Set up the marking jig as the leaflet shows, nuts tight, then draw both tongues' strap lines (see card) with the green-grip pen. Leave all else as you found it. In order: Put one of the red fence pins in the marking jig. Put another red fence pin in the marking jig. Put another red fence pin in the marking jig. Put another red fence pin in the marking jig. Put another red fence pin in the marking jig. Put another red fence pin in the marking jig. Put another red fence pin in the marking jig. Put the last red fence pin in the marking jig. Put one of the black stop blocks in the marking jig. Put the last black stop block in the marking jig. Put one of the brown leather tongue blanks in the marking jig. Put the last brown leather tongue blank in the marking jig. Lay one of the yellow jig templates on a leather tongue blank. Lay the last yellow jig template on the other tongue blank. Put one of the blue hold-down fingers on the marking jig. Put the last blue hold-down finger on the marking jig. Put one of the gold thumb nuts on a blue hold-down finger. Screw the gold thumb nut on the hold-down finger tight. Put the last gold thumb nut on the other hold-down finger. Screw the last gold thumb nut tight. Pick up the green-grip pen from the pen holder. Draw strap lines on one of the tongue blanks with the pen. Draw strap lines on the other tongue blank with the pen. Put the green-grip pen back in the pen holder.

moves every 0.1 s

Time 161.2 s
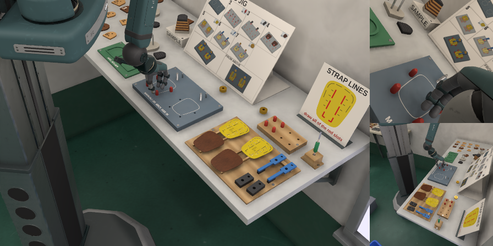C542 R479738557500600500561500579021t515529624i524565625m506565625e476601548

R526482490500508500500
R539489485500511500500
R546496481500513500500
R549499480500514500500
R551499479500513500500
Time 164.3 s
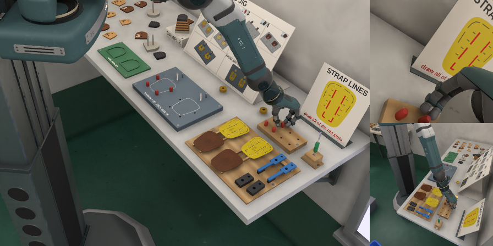C542 R583743517500600500598500520013t515533624i524560625m506561625e506618497

Rt500503500i500495500m500496500
Rt500503500i500495500m500496500
Rt500503500i500495500m500496500
Rt500504500i500495500m500496500
Rt500501500i500498500m501500500
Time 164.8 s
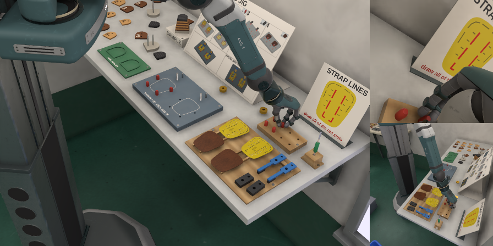C542 R583743517500600500598500520005t515535625i524554626m506556625e506618497

Rt500505499i499498499m500499499
Rt501509497i499497498m500497498
Rt501512496i499495498m499495498
R500499500t501510496i499495498m500495498
R500492500t501510497i498494498m500493498
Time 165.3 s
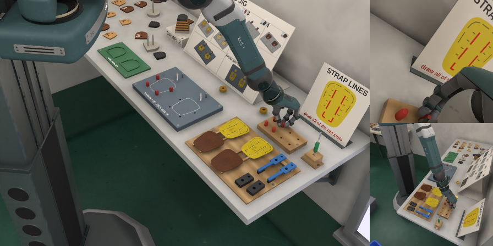C542 R583742517500600500598500520002t516538624i524554625m506557625e506617497

R500484500m500493497
R497475501
R490472504500499500500
R474481511500497500500
R457492518500495501500
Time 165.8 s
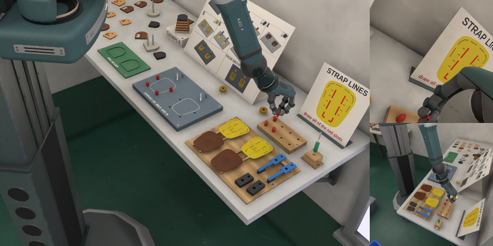C542 R575731520501600500597499523002t516537624i523553625m506556625e508602499

R449498521500494501500
R447500522500493501500
R447501521500493501500
R447500522500493500500
R447500523500492500500
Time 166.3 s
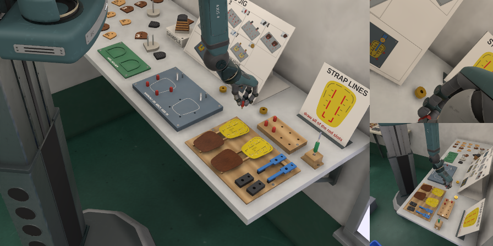C542 R550731529501600500594499534002t516537624i523553625m506556625e505593509

R447500523500491501500
R447501523500491501500
R447500523500490501500
R447500523500489500500
R447500524500489500500
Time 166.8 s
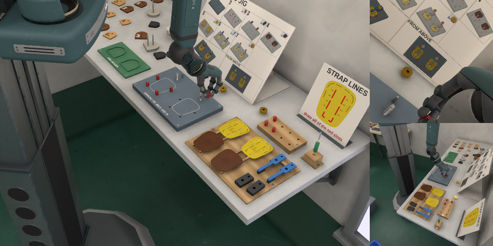C542 R522731540501600500587499550002t516537624i523553625m506556625e499590523

R447500523500488501500
R450501522500488501500
R460507518500490500500
R472513512500493500500
R485516507
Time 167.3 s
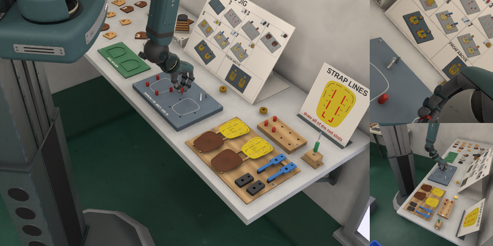C542 R499734550501600500575500566002t516537624i523553625m506556625e490594536

R494516503
R498511501
R499505501500500500500
Rt500511496i499496498
hold
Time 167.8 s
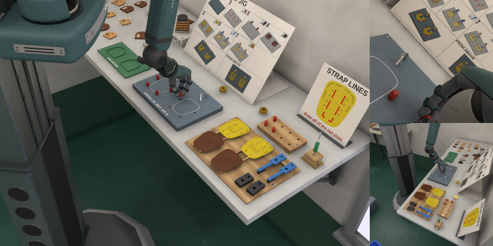C542 R498738550500600500575500566002t516537624i523553625m506556625e489599537

hold
R501503501
R501506501
R501509501
R500510500
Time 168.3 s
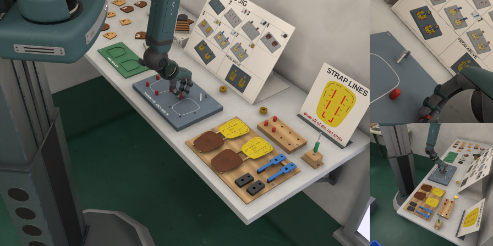C542 R498741551500600500575500566002t516537624i524554625m506556625e489601537

R500507500
R501502500
hold
hold
Rt500508498i500497500m499495498
Rt500503499i500499500m500498499
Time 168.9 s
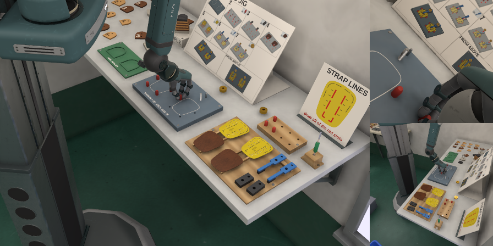C542 R498742551500600500575500566003t516537624i524553625m506556625e489602537

Rt500499500i500501500m500501500
Rt500497500i500504500m501504500
Rt500495500i500506500m500505500
Rt500492500i501511500m500509500
Ri500508500m500506500
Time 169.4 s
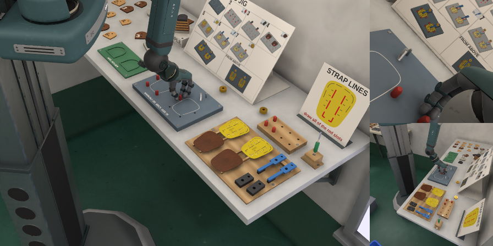C542 R499742551500600500575500566018t516530624i524562625m506563625e489602537

Rt500497500m500503500
R499499500
R499491500t500501500
R502482499500501500500
R516479492500505500500
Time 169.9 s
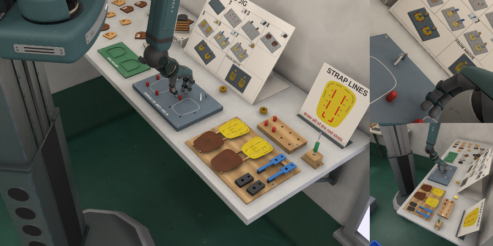C542 R499738550500600500576500565021t516529624i524565625m506565625e489599537

R530483484500509500500
R541490477500511500500
R548496474500512500500
R551499473500513500500
R551499472500512500500
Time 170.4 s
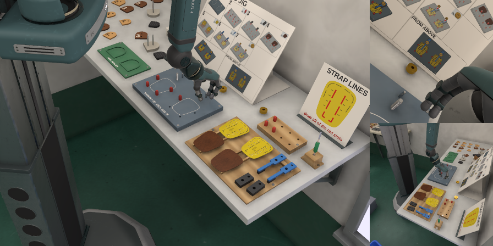C542 R520734540500600500587500549021t516529624i524565625m506565625e499593523

R551499471500511500500
R551500471500511500500
R551500470500510500500
R551499470500509499500
R550499470500509499500
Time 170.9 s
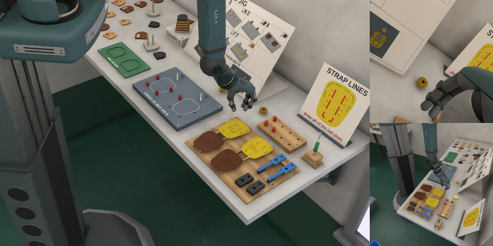C542 R547734526500600500595500531021t516529624i524565625m506565625e506595508

R549500471500508500500
R550500471500508500500
R549501472500507499500
R537509478500505499500
R524518485500503499500
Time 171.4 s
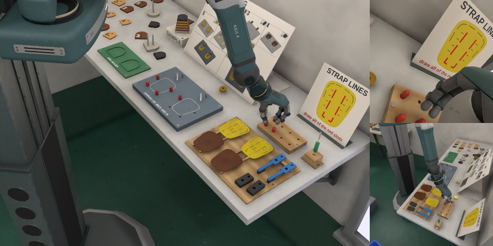C542 R573737511500600500598500518021t516529624i524565625m506565625e508603496

R511521493
R503518498
R500510500
hold
R500500500500500500500
hold
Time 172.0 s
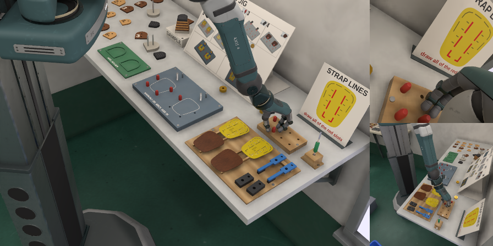C542 R575743510500600500599500517021t516529624i524565625m506565625e508612495

hold
Rt500504500i500495500m500495500
hold
Rt500504500i500495500m500495500
Rt499504500i500495500m500495500
Rt499504500i500495500m500495500
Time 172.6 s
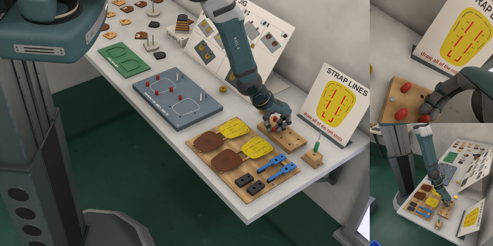C542 R575743510500600500599500517012t516533624i524560625m506559625e508612495

Rt500504500i500494500m500495500
Rt500504500i500494500m500495500
Rt500502499i499499499m500499499
Rt501506498i499498498m500498498
Rt501511496i498497498m499496497
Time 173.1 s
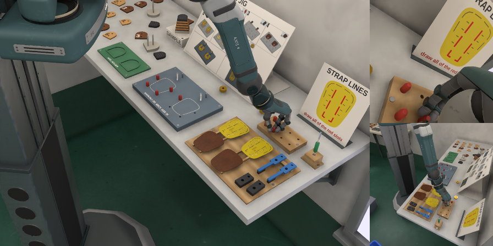C542 R575743511500600500599500517005t515535624i524555625m507556625e508612495

R500499500t501512496i499495498m499495497
R500492500
R499484500i499494498m500495498
R496476501
R491472503500499500500
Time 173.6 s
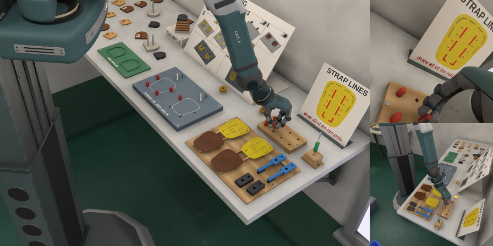C542 R574737511500600500599500517003t515537624i524555625m506555625e508605495

R474480509500497500500
R456492515500495500500
R448498519500494500500
R447500520500494501500
R447501519500493501500
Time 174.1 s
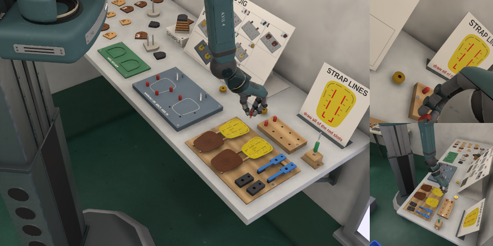C542 R553731518501600500597499525003t515537624i524555625m506555625e507593502

R447501519500493501500
R446501520500492501500
R446500520500491500500
R447500520500491500500
R446500521500490501500
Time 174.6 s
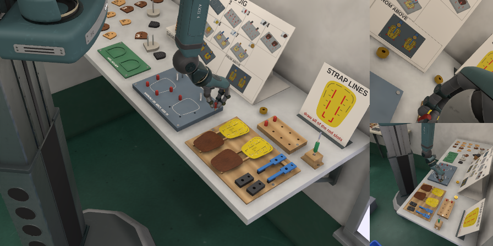C542 R525731527501600500592499540003t515537624i524555625m506555625e503591514

R446500521500489501500
R446500521500488500500
R447501520500487500500
R449502519500487500500
R459507516501490501500
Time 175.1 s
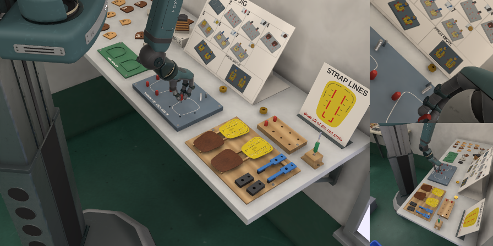C542 R497731537501600500580499559003t515537624i524555625m506555625e494593530

R472512511501493501500
R486516507500496500500
R495516503
R498511501
R499505500
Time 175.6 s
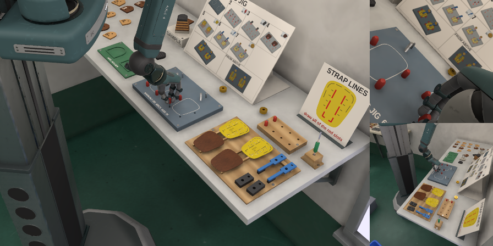C542 R489738540500600500576500565003t515537624i524555625m506555625e490602536

R500501501500500500500
hold
hold
hold
R501503500
R501506500
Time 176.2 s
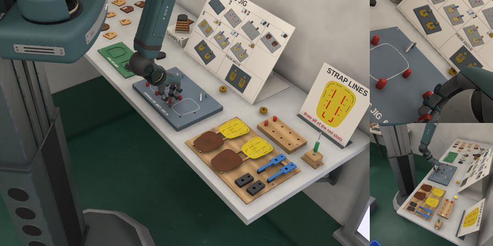C542 R489739540500600500576500565003t515537624i524555625m506555625e490602536

R501509500500501501500
R500510500
R500507500500500500500
hold
hold
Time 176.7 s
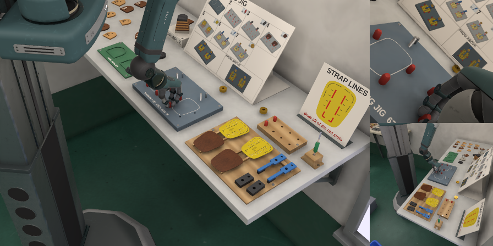C542 R489743540500600500576500564003t515537624i524555625m506555625e490606535

hold
Rt500505499i499497499m500498499
Rt500501500i500499500m500499500
Rt500498500i500502500m500502500
Rt500496500i500504500m500504500
Rt500493500i500510500m500509500
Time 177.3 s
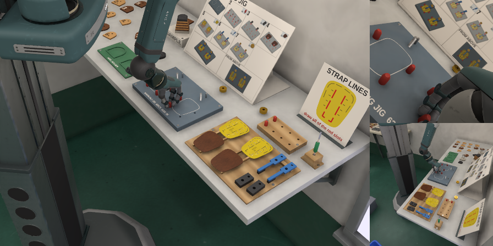C542 R490743540500600500576500564007t515535624i524557625m506557625e490606535

Rt500492500i500510500m500510500
Rt500496500i500506500m500506500
Rm500502500
R500496500
R500487500i500499500m500499500
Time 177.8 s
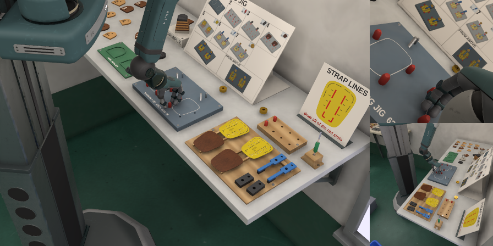C542 R490743540500600500576500564022t515528624i524565625m506565625e490605535

R507481498500502500500
R520479496500505500500
R534484493500508500500
R545492491500510500500
R551498489500511500500
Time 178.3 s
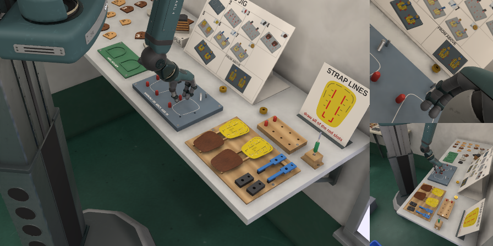C542 R500734539500600500582500558021t515528624i524565625m506565625e495595529

R553500488500510500500
R553500488500509500500
R553499488500509500500
R553499488500508500500
R553499487500507499500
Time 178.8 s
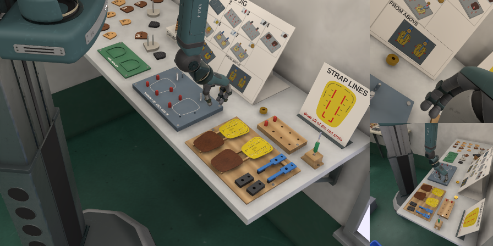C542 R530734533499600500591501541021t515528624i524564625m506565625e502593516

R552499487500507499500
R552499488500506500500
R552500488500506500500
R552500488500505499500
R552499488500505499500
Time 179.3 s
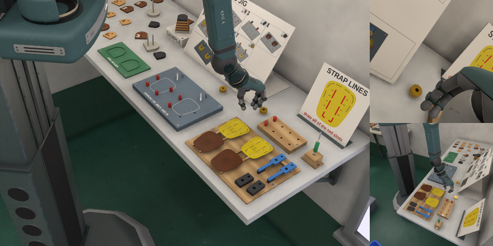C542 R558734527499600500595500530021t515528624i524564625m506565625e506598506

R552499488500505500500
R544505490500504500500
R528516493500502499500
R514521496
R505519498
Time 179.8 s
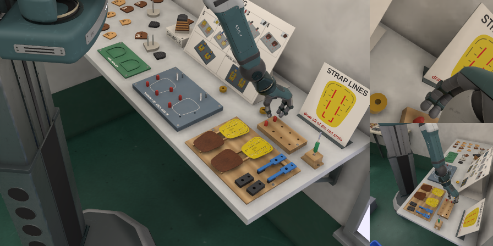C542 R577739523499600500597501525021t515528624i524564625m506565625e506611501

R500513499
R499507500
hold
R500500500
hold
Rt500504500i500495500m500496500
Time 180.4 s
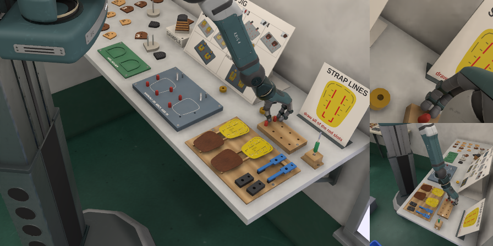C542 R578743523500600500597500525021t515529624i524564625m506564625e506615501

hold
Rt500504500i500494500m500495500
Rt500504500i500494500m500495500
Ri500494500m500495500
Rt500504500i499494500m500495500
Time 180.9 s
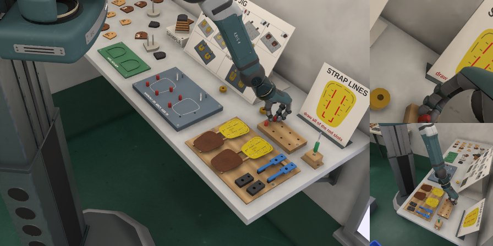C542 R578743523500600500597500525008t515534624i524556626m506557625e506615501

Rt500504500m500495500
Rt500499500i499499499m500495500
R500500499t500503499i499496498m500499499
Rt501508498i499494498m500498498
Rt501510497
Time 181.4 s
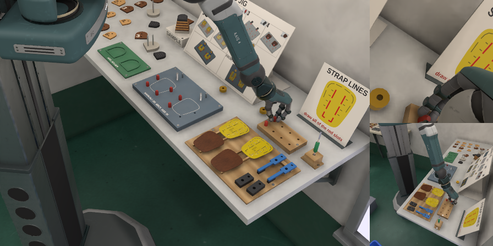C542 R578743523500600500597500525004t515535624i524554626m506555625e506615501

hold
R500496499m500497499
R500488499t501507498i498494498m499496498
R498479500
R494472501
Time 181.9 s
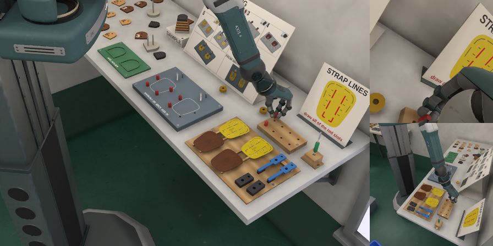C542 R577737523500600500597500525003t514536624i524554626m506554625e507610501

R481475503500499500500
R462486506500497501500
R448496508500496501500t502509497i498493497
R444500509500495500500t502510497m500496498
R443501509500495500500
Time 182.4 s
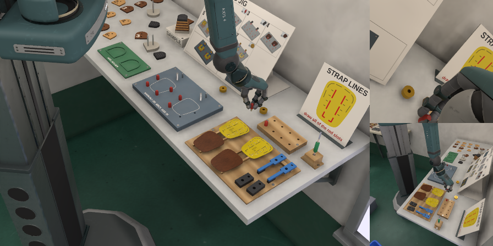C542 R554731526501600500595499531003t514536624i524554626m506554625e506595506

R443501509500494501500
R443500509500494501500
R443500509500493501500
R444500510500493501500
R445500510500492500500
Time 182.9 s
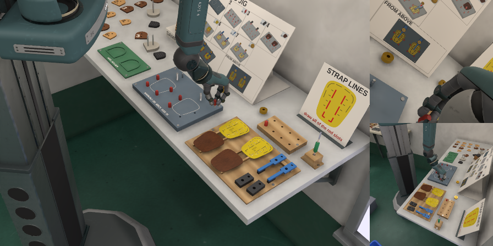C542 R524731530500600500591500542003t514536624i524554626m506554625e502590515

R452504508500493500500
R464510506500495501500
R478515504500497501500
R490517503500498500500
R497514502
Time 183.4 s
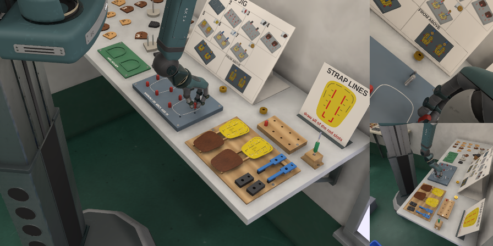C542 R511737532500600500587500549003t514536624i524554626m506554625e499597522

R499507501
R500503500
hold
hold
hold
R500503500
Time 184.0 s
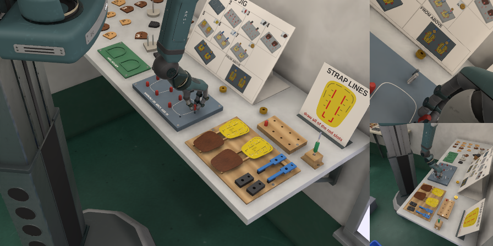C542 R511739533500600500587500549003t514536624i524554626m506554625e499599522

R501506501
R501510501
R500511500
hold
R500502500
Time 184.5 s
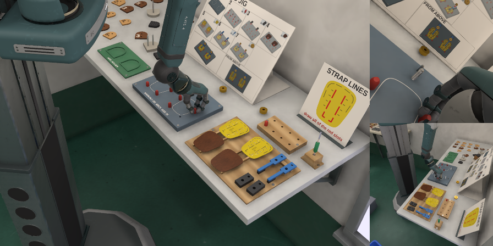C542 R511743533500600500587500549003t514536624i524554626m506554625e499603522

hold
hold
R500500499t502508498i499495498m500497499
Rt501503499i500498499m500499499
R500500500t500499500i500501500m500501500
Rt500497500i500503500m500503500
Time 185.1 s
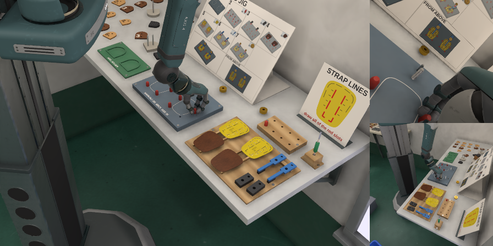C542 R511743533500600500587500549004t514536624i524554626m506555625e499603522

Rt500495500i500505500m500505500
Rt501491500i501512500m500510500
Rt501495500i499509499
Rt501498500i499505499
R500498500i499500500m500501501
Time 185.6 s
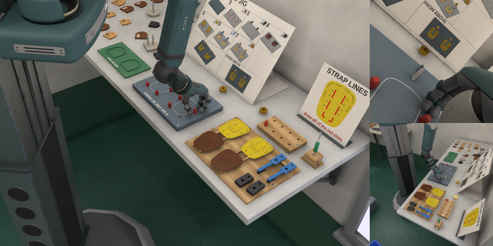C542 R511743533500600500587500549022t515528624i524565625m506565625e499603522

R500490500
R502482499500501500500
R515479496500503500500
R530481492500506500500
R543488488500508501500
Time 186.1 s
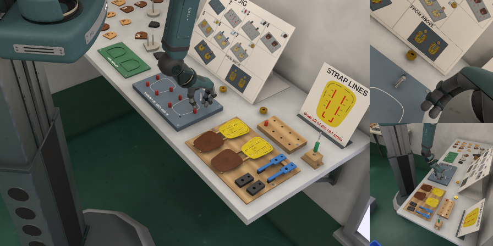C542 R515736532500600500589500546021t515529624i524565625m506565626e501595519

R551495486500509501500
R554499485500508500500
R555500484500508499500
R555499484500507500500
R554499484500506500500
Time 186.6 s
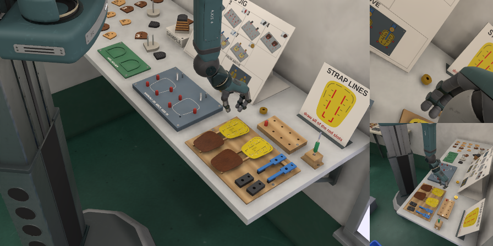C542 R542734525500600500595500532021t515529624i524564625m506565626e506594507

R554499484500506499500
R552501484500506499500
R540510487500504500500
R525519491500502500500
R512521496500501499500
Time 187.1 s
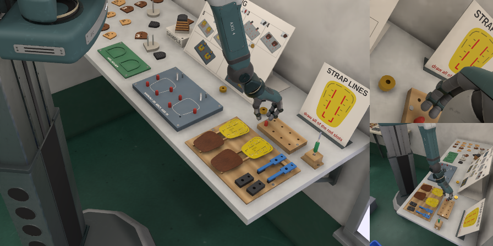C542 R568738518499600500597501522021t515529624i524564625m506565626e508604500

R503517499
R499510499
hold
hold
hold
Rt500504500i500495500m500494500
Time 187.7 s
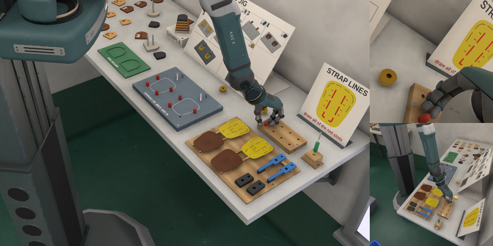C542 R569743518500600500598500522021t515529624i524564625m506565626e507610499

hold
Ri500494500m500494500
Rt500504501i500494500m500494500
Ri500494500m500494500
Rt500504500i500494500m500494500
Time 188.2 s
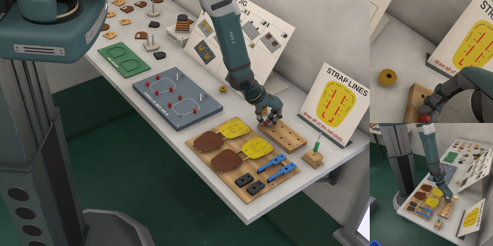C542 R569743518500600500598500522007t515534625i524556626m506556626e507610499

R500500500t500504499i500498499m500497499
Rt500506498i499497498m500498498
Rt500510497i499496498m500496497
Rt501513496i498494498m500495497
R500496500
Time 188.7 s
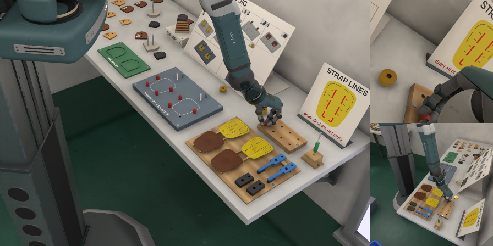C542 R569743518500600500598500522003t515536624i524555626m506554625e507610499

R500489500i499493497m500494497
R499481500
R498474500
R487476502500499500500
R467486505500497500500
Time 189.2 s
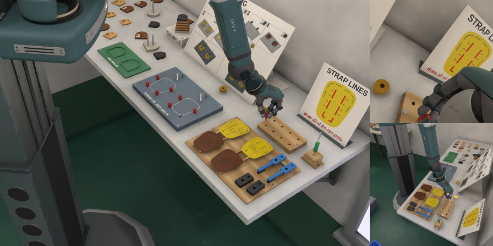C542 R567733518500600500597500523003t515536624i525554625m507554625e508599500

R453494507500496500500
R448498508500496501500
R447500508500495501500
R447501508500495501500
R448501508500494501500
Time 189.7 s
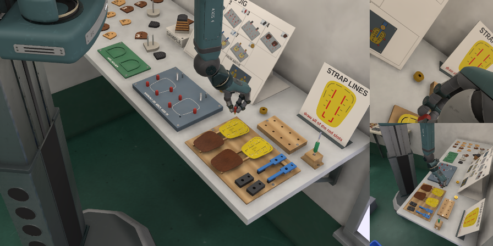C542 R540731521500600500595500530003t515536624i525554625m507554625e506591506

R448500509500494500500
R447500508500493500500
R447500508500493500500
R448500509500492501500
R449501509500492501500
